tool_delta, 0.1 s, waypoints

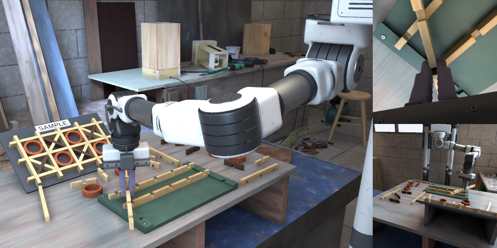R -144 461 874, 0 100 0, 98 0 20, 8. Base. Camera 515, 0 31 95, 100 -1 0

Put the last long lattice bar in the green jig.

R501537500500500528492 B500500500
